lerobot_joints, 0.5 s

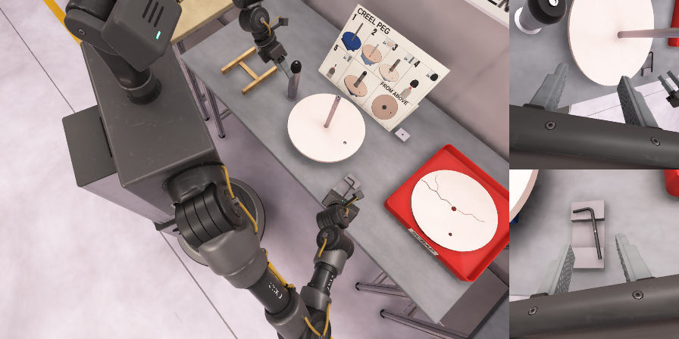R joints 16 53 -46 112 -23 -35 64, 499 -280 83, 62 31 -72, 45 -89 0, 50. L joints 65 49 -65 131 -72 -23 166, 471 184 255, 36 -43 -83, 2 -88 47, 60. Torso joints 918. Base. Camera 124 -399 1086, 11 33 -94, 91 -41 -3
{"right_j1.pos": 15.6, "right_j2.pos": 53.3, "right_j3.pos": -45.6, "right_j4.pos": 111.6, "right_j5.pos": -23.4, "right_j6.pos": -35.3, "right_j7.pos": 63.6, "right_grip.pos": 46, "left_j1.pos": 64.8, "left_j2.pos": 49.5, "left_j3.pos": -65.3, "left_j4.pos": 130.7, "left_j5.pos": -72.0, "left_j6.pos": -23.0, "left_j7.pos": 166.0, "left_grip.pos": 55, "t1.pos": 918.0, "forward.pos": 0.0, "left.pos": 0.0, "turn_left.pos": 0.0}

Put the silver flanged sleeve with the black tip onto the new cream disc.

{"right_j1.pos": 15.1, "right_j2.pos": 52.8, "right_j3.pos": -45.8, "right_j4.pos": 110.8, "right_j5.pos": -22.4, "right_j6.pos": -34.9, "right_j7.pos": 62.4, "right_grip.pos": 46, "left_j1.pos": 90.9, "left_j2.pos": 33.0, "left_j3.pos": -93.5, "left_j4.pos": 98.9, "left_j5.pos": -83.3, "left_j6.pos": -0.3, "left_j7.pos": 152.5, "left_grip.pos": 55, "t1.pos": 924.5, "forward.pos": 0.0, "left.pos": 0.0, "turn_left.pos": 0.0}
